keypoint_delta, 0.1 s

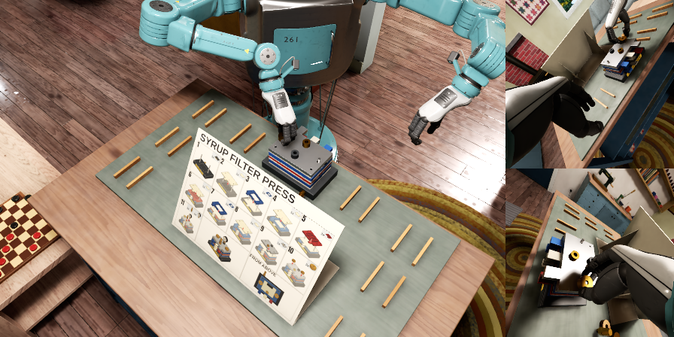R 59 884 800, 0 100 0, 32 0 -95, 21, tips 13 29 124, 25 63 125, 5 66 125. L 400 802 719, 0 100 0, 87 0 50, 34, tips 15 -22 124, 21 -71 125, 4 -71 125. Base. Camera 1012, -3 79 61, 100 3 0

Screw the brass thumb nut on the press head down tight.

R499500500505500486496500514t504512496i498494498m500493497 L500500500503500502495500498t500500500i500500500m500500500 B500500500
